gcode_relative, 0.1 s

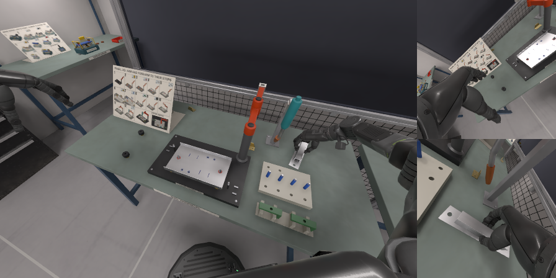R 472 -547 24, 0 0 -100, 72 70 0, 20, tips 15 29 124, 24 64 125, 6 64 125, -10 40 59, -21 40 53. L 451 360 371, 0 0 -100, -82 57 0, 96, tips 15 12 123, 21 -106 124, 4 -106 125, -13 -107 122, -28 -104 102. Base. Head -9 47. Camera 71 -13 616, 67 -11 -73, -15 -99 0

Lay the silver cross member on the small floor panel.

T1 G91 G1 X0.5 Y-0.3 Z7.3 A0.0 B0.0 C0.0 S5.1
